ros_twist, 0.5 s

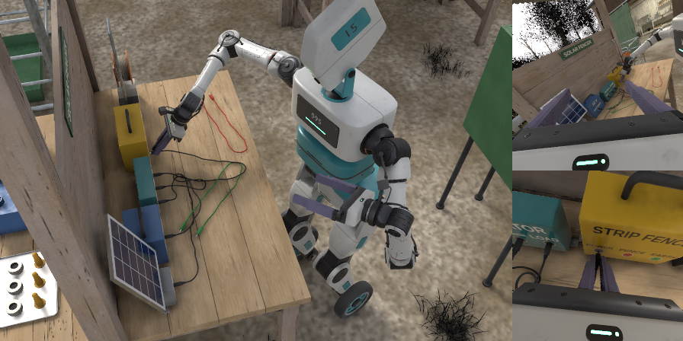R 515 -478 55, 55 -22 -80, -36 -93 1, 11. L 377 236 424, 38 -92 -11, -89 -33 -32, 128. Base. Camera 1057 928 1592, -39 -54 -75, -81 59 0

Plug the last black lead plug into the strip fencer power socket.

right_twist: {linear: {x: 0.018, y: -0.006, z: 0.003}, angular: {x: -0.01, y: -0.02, z: 0.00}}
right_gripper: {position: 0.000}
left_twist: {linear: {x: 0.000, y: 0.000, z: 0.000}, angular: {x: 0.00, y: 0.00, z: 0.00}}
left_gripper: {position: 0.128}
cmd_vel: {linear: {x: 0.000, y: 0.000}, angular: {z: 0.000}}
